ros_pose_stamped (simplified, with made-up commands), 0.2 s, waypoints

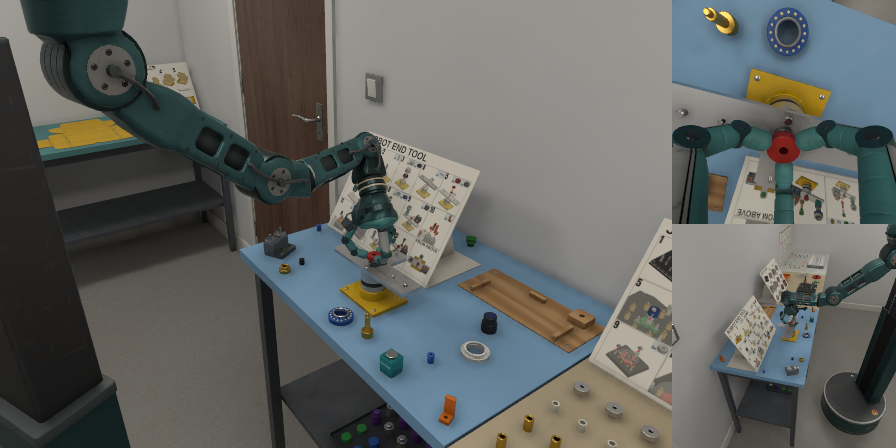R 543 -180 952, 0 0 -100, 63 78 0, 26, tips 0 -22 135, 18 11 135, -18 11 135. Base. Camera -353 -639 1529, 76 47 -44, 52 -85 -2
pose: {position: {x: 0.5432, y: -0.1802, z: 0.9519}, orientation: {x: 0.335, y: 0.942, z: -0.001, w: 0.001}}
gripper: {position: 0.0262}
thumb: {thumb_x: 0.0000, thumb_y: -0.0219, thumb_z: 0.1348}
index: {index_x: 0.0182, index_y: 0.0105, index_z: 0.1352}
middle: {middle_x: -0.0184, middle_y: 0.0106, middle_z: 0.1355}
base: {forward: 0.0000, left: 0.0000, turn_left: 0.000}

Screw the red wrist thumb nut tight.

pose: {position: {x: 0.5423, y: -0.1805, z: 0.9528}, orientation: {x: 0.501, y: 0.866, z: -0.001, w: 0.000}}
gripper: {position: 0.0116}
thumb: {thumb_x: 0.0000, thumb_y: -0.0183, thumb_z: 0.1331}
index: {index_x: 0.0122, index_y: 0.0075, index_z: 0.1322}
middle: {middle_x: -0.0119, middle_y: 0.0069, middle_z: 0.1318}
